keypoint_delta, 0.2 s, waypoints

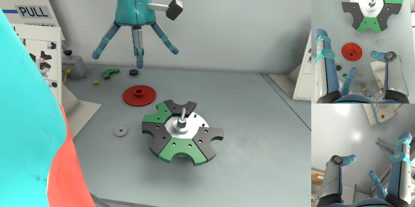R 409 196 -250, 1 100 0, 51 -1 86, 46, tips 0 -29 123, 93 0 111, 0 29 123, -96 0 109. L -42 138 324, -1 100 4, 19 4 -98, 49, tips 0 31 123, 93 0 111, 0 -31 123, -96 0 109. Base. Head 50 42. Camera 340, 0 66 75, 100 0 0

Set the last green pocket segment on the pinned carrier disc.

R500500500502500504497500496t500500500i503500497m500500500r500500500 L473523539506500509494499497t500500500i504500496r500500500 B500500500
